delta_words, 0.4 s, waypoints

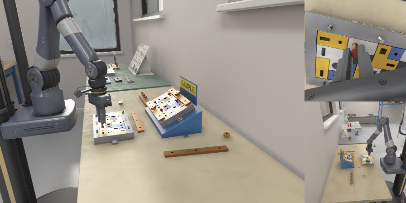R -233 390 917, -1 100 1, -70 -1 71, 12. Base. Camera 457, -1 32 95, 100 3 0

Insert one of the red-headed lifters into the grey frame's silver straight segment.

R down 7 tipright 1 close 12 B500500500
